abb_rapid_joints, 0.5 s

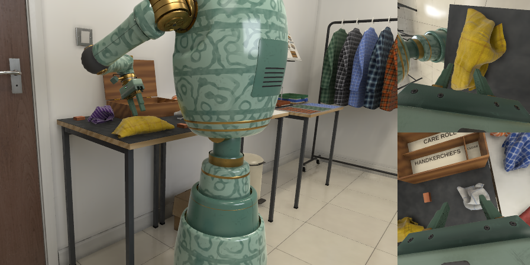R joints 67 66 -75 126 76 -88 -92, 464 -281 967, 46 1 -89, 1 -100 0, 70. L joints 65 18 -74 80 132 -131 18, 400 81 890, -47 -1 -88, 88 -2 -47, 49. Torso joints 359. Base. Camera -625 868 1094, 64 -73 -22, -75 -67 4
T_ROB_R: MoveAbsJ [67.5,65.7,-74.9,125.8,76.4,-87.8,-92.2], vmax, fine, tool0;
T_ROB_R: g_MoveTo 70.1;
T_ROB_L: MoveAbsJ [65.0,18.3,-74.0,80.2,132.3,-130.8,17.5], vmax, fine, tool0;
T_ROB_L: g_MoveTo 48.7;
Set_torso [359.2];
Set_base [0.0,0.0,0.0];

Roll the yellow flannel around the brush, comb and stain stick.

T_ROB_R: MoveAbsJ [67.4,65.7,-74.9,125.8,76.4,-87.8,-92.3], vmax, fine, tool0;
T_ROB_L: MoveAbsJ [64.4,15.0,-72.8,71.8,129.5,-131.1,12.2], vmax, fine, tool0;
T_ROB_L: g_MoveTo 42.7;
Set_base [0.1,-0.1,0.0];
